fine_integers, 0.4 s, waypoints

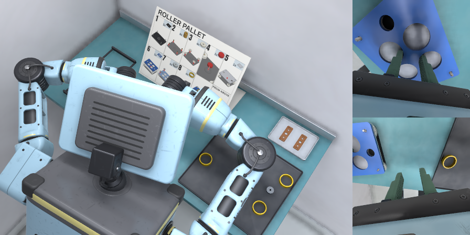R 450 3 142, 0 -1 -100, 23 -97 1, 36. L 467 202 43, -1 0 -100, 76 -64 -1, 36. Base. Camera -58 -311 1231, 43 26 -87, 49 -87 -2
45039,282,14219,31133,3675,19,3572,46673,20175,4349,-28442,-13232,114,3607,0,0,0

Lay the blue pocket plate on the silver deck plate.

45019,278,14230,31134,3675,23,3572,46637,20137,4193,-28442,-13235,120,0,1,-6,-1
